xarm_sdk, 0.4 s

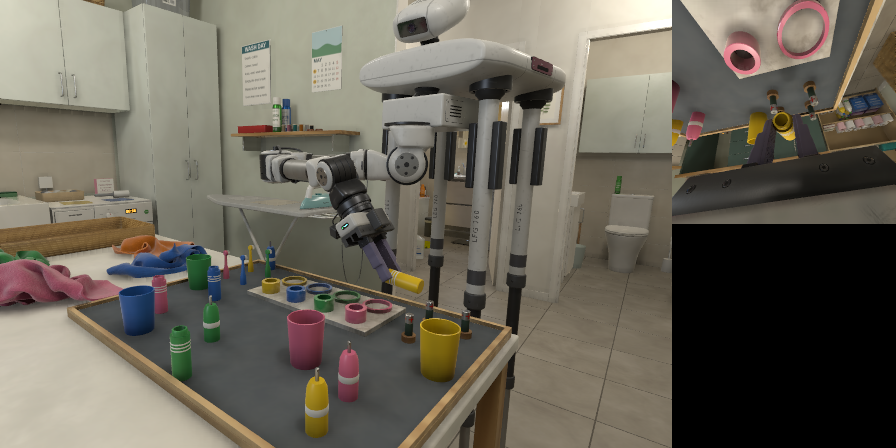R 551 215 120, -8 60 -79, -99 -15 -2, 25. Base. Camera 1090 669 333, -65 -74 -17, -75 66 2
arm.set_servo_cartesian([550.8, 215.4, 119.7, -178.6, 37.4, -80.3])
arm.set_gripper_position(194)
base.move(0.0, 0.0, 0.0)

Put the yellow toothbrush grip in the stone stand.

arm.set_servo_cartesian([562.7, 167.0, 124.3, -176.5, 21.0, -76.6])
arm.set_gripper_position(0)
base.move(0.0, 0.1, 0.0)
